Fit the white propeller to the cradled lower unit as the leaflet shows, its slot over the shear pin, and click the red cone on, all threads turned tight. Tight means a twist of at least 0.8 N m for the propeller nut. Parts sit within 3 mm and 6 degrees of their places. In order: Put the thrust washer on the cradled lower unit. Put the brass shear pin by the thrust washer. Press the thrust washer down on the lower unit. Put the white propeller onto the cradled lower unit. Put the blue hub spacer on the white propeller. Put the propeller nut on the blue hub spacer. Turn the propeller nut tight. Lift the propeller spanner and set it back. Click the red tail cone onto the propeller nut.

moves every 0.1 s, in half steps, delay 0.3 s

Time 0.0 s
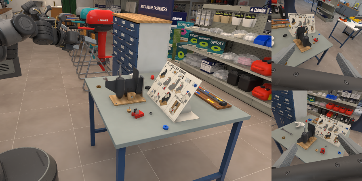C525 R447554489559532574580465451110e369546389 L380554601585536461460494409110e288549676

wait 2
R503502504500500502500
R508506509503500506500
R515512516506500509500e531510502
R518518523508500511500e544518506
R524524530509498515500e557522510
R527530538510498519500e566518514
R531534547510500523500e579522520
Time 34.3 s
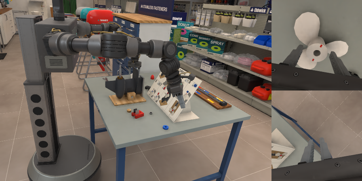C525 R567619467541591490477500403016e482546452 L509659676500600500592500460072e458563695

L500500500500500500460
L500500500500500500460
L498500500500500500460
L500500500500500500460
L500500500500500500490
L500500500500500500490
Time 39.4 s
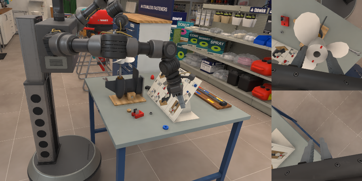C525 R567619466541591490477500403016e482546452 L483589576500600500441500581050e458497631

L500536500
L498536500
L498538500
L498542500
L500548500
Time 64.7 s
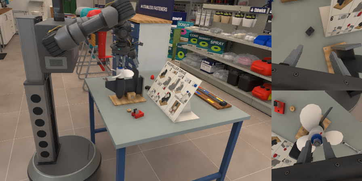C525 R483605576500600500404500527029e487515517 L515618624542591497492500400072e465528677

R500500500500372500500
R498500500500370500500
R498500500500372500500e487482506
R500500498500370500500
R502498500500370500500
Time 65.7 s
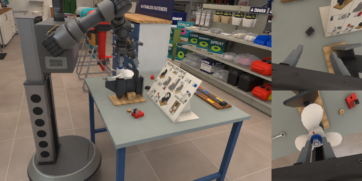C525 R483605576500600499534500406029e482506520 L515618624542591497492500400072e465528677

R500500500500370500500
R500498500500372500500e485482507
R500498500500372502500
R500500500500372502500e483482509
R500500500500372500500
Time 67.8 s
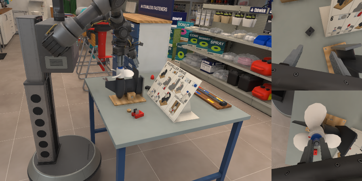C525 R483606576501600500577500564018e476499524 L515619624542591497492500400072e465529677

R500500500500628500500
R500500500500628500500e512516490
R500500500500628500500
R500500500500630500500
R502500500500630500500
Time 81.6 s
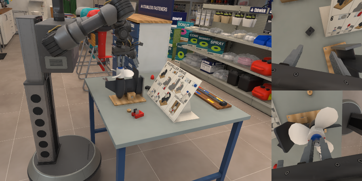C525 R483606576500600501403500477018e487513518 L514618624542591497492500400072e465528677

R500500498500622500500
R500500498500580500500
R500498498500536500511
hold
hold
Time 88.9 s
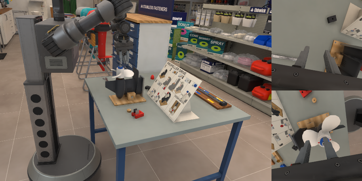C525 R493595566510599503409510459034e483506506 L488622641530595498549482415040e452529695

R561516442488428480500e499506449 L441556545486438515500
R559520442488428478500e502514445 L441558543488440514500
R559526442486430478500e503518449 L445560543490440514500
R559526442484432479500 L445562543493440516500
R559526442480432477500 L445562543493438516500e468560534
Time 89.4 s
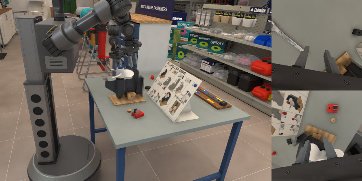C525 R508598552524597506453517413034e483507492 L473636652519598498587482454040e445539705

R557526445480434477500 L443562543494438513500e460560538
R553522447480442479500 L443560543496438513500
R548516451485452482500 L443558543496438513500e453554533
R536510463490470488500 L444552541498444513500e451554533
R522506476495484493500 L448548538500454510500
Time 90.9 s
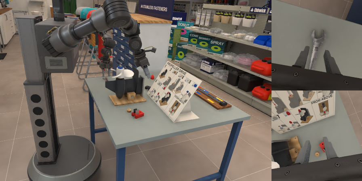C525 R528606533541591510523500403034e483515474 L448662671500600500592500539040e427562720

L510520478
L513528471
L511532474
L507530480500500498500
L502524489
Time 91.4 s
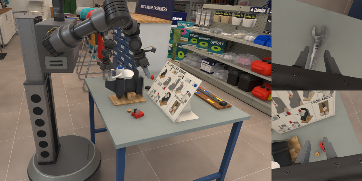C525 R527606533541591510523500403034e483515474 L449665667500600500592500539040e432565717

L499516496
hold
L500502500
hold
L500500500500500500460
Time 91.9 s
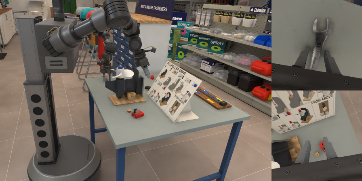C525 R527606533541591510523500403034e483515474 L450671665500600500592500539040e435569715

hold
hold
hold
hold
hold
hold
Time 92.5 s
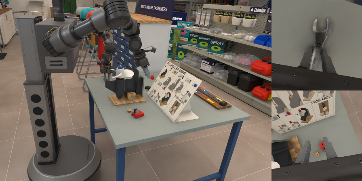C525 R528606533541591510523500403034e483515474 L450671665500600500592500539020e435569715

hold
L504490491500504500500
L512478479500512500500
L521460462500532500500
L527444450500552500500e556458463
L530432444500576500500
L530426444500592500500
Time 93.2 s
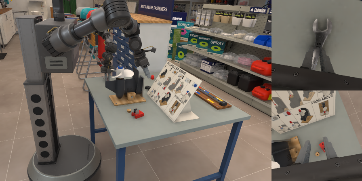C525 R528606533541591509523500403034e483515474 L452667661500600500595500530019e439567712

L529426448500600500500
L527426450500602500500
L527424450500604500500e537438459
L526424453500602502500e533434457
L526424453500602502500e527434458
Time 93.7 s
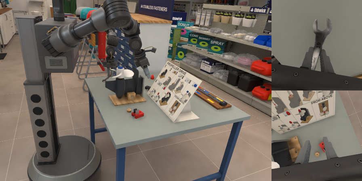C525 R528606533541591510523500403034e483515474 L459651649500600500593500464019e450557704

L525424451500602500500e523436457
L526424453500602500500e518436456
L526424453498602500500e509416452
L527424450498604500500e507418448
L527426450500602500500e505428450
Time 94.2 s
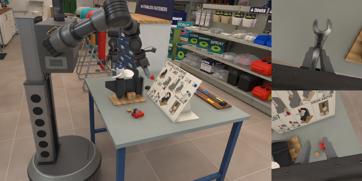C525 R528606533541591509523500403034e483515474 L466631636500600500524501403019e459538691

L529428448500602500500e505442452
L531428448500602500500e503446453
L531432446500602500500e503450451
L532434443500604500500e502452447
L533442437500602502500e505456440
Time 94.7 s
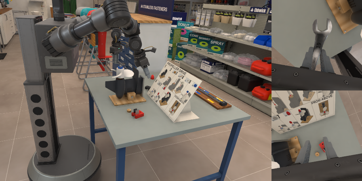C525 R528606533541591510523500403034e483515474 L473613624500600500440500420019e460521679

L536450432500602502500e508460433
L538466430500598500500
L538482430498588500500
L532504439498566500500
L524518453500542500500
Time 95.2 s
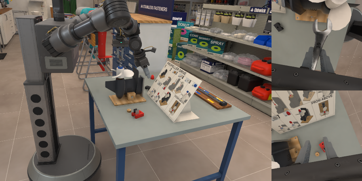C525 R528606533541591509523500403034e483515474 L481600610499600501401499486019e461512667

L515528471500522498500
L507530482
L501524494
L499516496500500500500
hold
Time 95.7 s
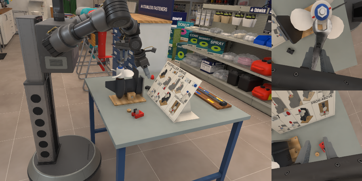C525 R528606533541591510523500403034e483515474 L487604598500600500404500528019e467513652

L500502498
hold
hold
hold
hold
L499498494
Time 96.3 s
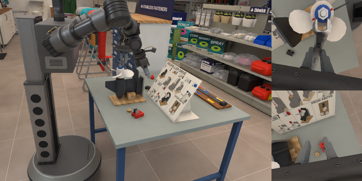C525 R528606533541591510523500403034e483515474 L487606597500600500404500528019e468515652

L498498490
L498498488
L499498486
L501498484
L502500487
L502500489
L500498490
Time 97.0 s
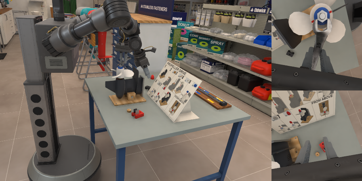C525 R527606533541591509523500403034e483515474 L487606595500600500404500529019e468515649

L500498490
L502498487
L502500487
L502500489
hold
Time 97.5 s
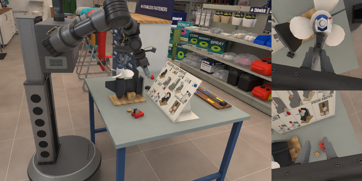C525 R527606533541591510523500403034e483515474 L487606592500600500404500529019e469515647

hold
hold
L503498493500502500500
L505498495498506500500
L509498496498514498500
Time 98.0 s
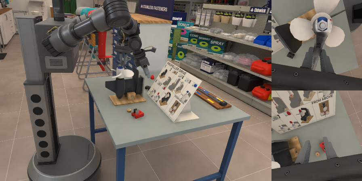C525 R527606533541591509523500403034e483515474 L487606592499600501404499529019e469515646

L515498495498522498500
L517500493498528498500
L519500492500530500500
L519500490500530500500
L519500490500530498500
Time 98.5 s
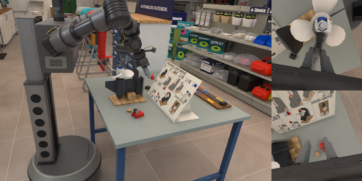C525 R527606533541591510523500403034e483515474 L488606591499600501408499539019e469515645

L518500489500530498500
L518500489498530498500
L516500489498526498500e497492486
L515500491500520498500
L511500492500514498500
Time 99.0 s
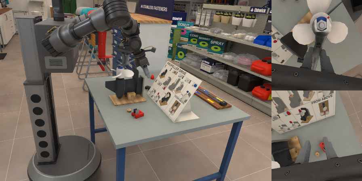C525 R527606533541590509523500403034e483515474 L491606590499600501418499557020e469514642

hold
hold
L506500497500504498500
L506500497500500498500
L502500500500494498500
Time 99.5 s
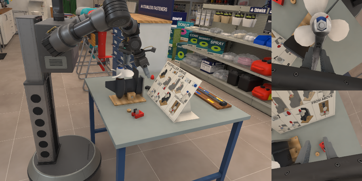C525 R527606533541590509523500403034e483515474 L493606589499600501423499564020e469513641

L501500504500490498500
L504500513500490498500
L508498523
L512494530500494500500
L513488536500494500500
L505476540500484498500
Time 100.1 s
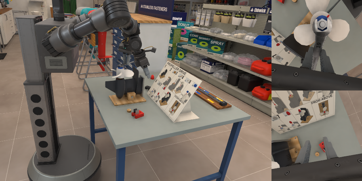C525 R527606533541591510523500403034e483515474 L493606591500600501420499560019e469513644

L494468544500468498500
L475470553500442500500
L461478564500418500500
L453492574500402500500
L451506578500396500500e474510582
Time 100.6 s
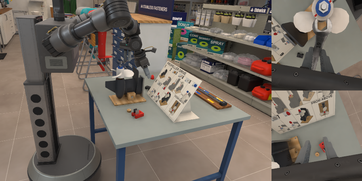C525 R528606533541591510523500403034e483515474 L493601601500600500409500541019e466511654

L451524576500394500500e476518578
L451536574502392500500e479526573
L451544568500394502500e482536568
L455550565500392502500e484540566
L457558563500392500500e485544562
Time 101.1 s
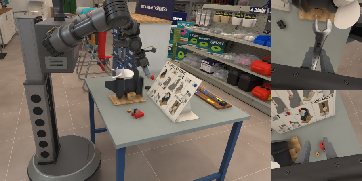C525 R528606533541591510523500403034e483515474 L481604620501600500410500457019e460515674

L459562563502392500500e486546555
L462564558500394500500e483548554
L461566556500392500500e483550550
L463568554500392500500e481554550
L463570554500392500500e480556546
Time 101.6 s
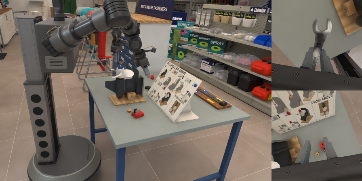C525 R528606533541591510523500403034e483515474 L470618635500600500479500402019e456526689

L465572551500392500500e478558547
L467572551500392500500e477560541
L466574549500392500500e475562539
L466574549500394500500e470560538
L466576547500392500500e465564541
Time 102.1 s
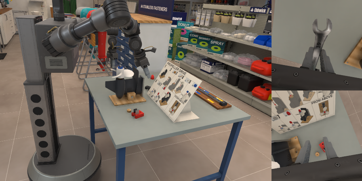C525 R528606533541591510523500403034e483515474 L462636648501600500566500425019e450540701

L468576547498394500500e459564540
Re500498500 L471574544498402500500e453572541
L471574544500410500500e450572536
L476566535500432500500
L482556526500456500500
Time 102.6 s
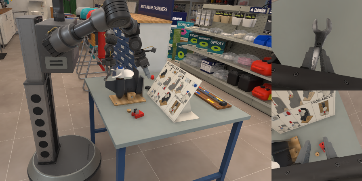C525 R528606533541591510523500403034e483515474 L455653658500600500600500496019e444553709

L490542514500478500500
L497530505
L500520500
L500512498
hold
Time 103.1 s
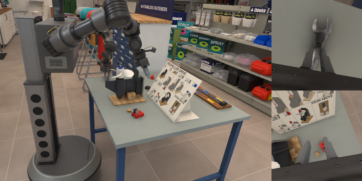C525 R528606533541591510523500403034e483515474 L450669665500600500592500539019e435567715

L500502500
L500500500
hold
hold
L500500500500500500521
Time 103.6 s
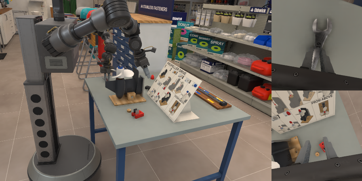C525 R528606533541591510523500403034e483515474 L450670665500600500592500539019e435568715

hold
hold
hold
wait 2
L500494500
L500482500
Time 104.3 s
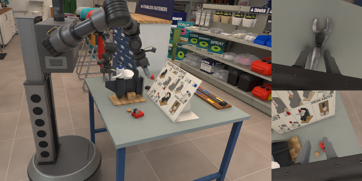C525 R528606533541591510523500403034e483515474 L450670665500600500592500539040e435568715

L508466501502504498500
L521452504501510496500
L541450511503520493512
L560456517504528491500e506460499
L573464521506534489500
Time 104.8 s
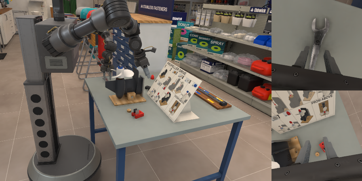C525 R528606533541591510523500403034e483515474 L451666665501600500593499537040e435566715

L581468522508536488500
L581472522510536488500
L584474523512538488500
L584476523512538488500
L584478523512538488500
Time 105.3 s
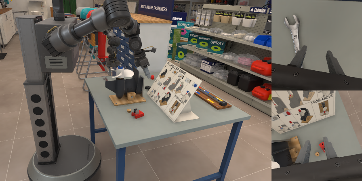C525 R528606533541591510523500403034e483515474 L469656670511599504599489509052e436557714

L586480523512538490500e520484486
L586484525512536490500e523488484
L586486525514536489500e521488484
L586488525516536489500
L586490523516536489500
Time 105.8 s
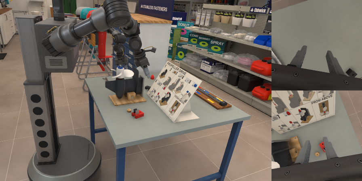C525 R527606533541591510523500403034e483515474 L490651676522597509595481476052e441554711

L586492525517536491500
L586496525517536491500
L586500525519536490500
L586504523521536490500e533504472
L586506523521534490500
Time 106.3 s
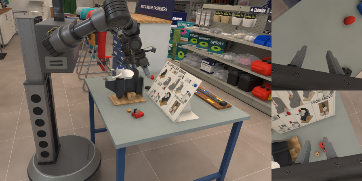C525 R528606533541591510523500403034e483515474 L511648682533594513581479446052e447554707

L586508523521534492500
L584512523521534492500
L584516523523534492500e531532470
L584520523523532492500e532536466
L579522522523530494500e533538459
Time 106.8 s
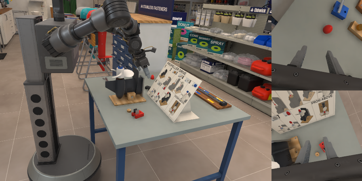C525 R528606533541591510523500403034e483515474 L532650688543588517560486421052e455556699

L575524521519526494500
L562522515515520495500
L543518510509512496500e517536472
L523510506506506497500e508526486
L507506505502502500500
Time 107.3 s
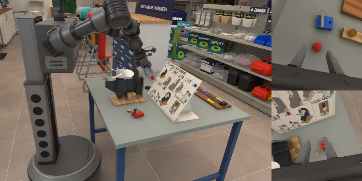C525 R528606533541591510523500403034e483515474 L551655694552583521539498408052e463565689

hold
hold
hold
hold
L500500500
L500504500
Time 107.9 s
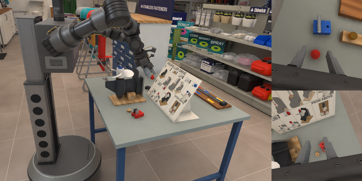C525 R528606533541591510523500403034e483515474 L554657694553582521537500407052e464568687

L500510498
L500520498
L500530498
L500534498
L500534498
L500530498
L498528498
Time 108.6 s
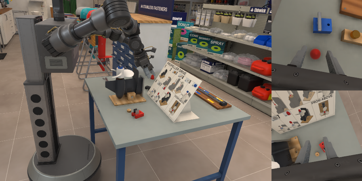C525 R528606533541591510523500403034e483515474 L554661694553582521537500407052e465572686

L500522500
L500516500
L500510500
hold
hold
